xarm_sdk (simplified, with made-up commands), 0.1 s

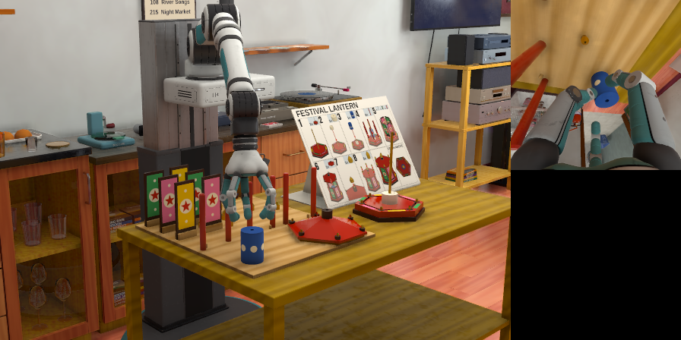R 723 -401 109, 22 -14 -97, 81 -53 26, 83, tips 0 -10 146, 35 -11 147, 41 56 147, -41 56 147, -27 -9 147. Base. Camera 1925 -1450 605, -73 65 -24, 67 75 0
arm.set_servo_cartesian([722.9, -400.8, 109.0, 164.9, -0.2, 56.9])
arm.set_gripper_position(445)
arm.move_thumb(0.0, -9.8, 146.5)
arm.move_index(35.1, -11.4, 146.9)
arm.move_middle(41.2, 55.8, 146.5)
arm.move_ring(-40.8, 55.6, 146.7)
arm.move_little(-27.1, -9.1, 146.7)
base.move(0.0, 0.0, 0.0)

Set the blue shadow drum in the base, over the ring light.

arm.set_servo_cartesian([723.4, -399.3, 90.6, 164.9, -0.2, 56.9])
arm.set_gripper_position(447)
arm.move_index(35.3, -11.5, 146.9)
arm.move_middle(41.4, 55.8, 146.4)
arm.move_ring(-40.9, 56.0, 146.7)
arm.move_little(-26.8, -9.1, 146.6)
base.move(0.0, -0.2, 0.0)
